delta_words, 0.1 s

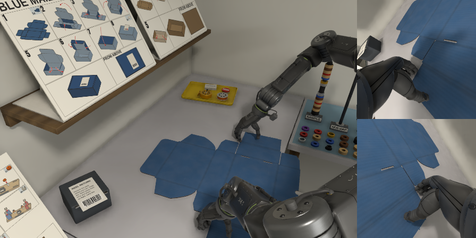R 294 728 988, 20 98 -1, -98 20 4, 60, tips 13 3 105, 18 75 105, 3 75 105, -10 76 102, -24 77 91. L 116 727 548, 15 98 -14, 73 -20 -65, 60, tips 12 -3 105, 17 -76 105, 3 -76 105, -10 -76 102, -24 -77 91. Base. Camera 1507, 0 54 84, 100 0 0

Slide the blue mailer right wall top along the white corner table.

R right 4 down 1 near 3 tipright 1 close 1t500500500i500500500m500500500r500500500l500500500 L down 1 near 1 tipaway 0 open 1t501500500m499499500r500500500l500500500
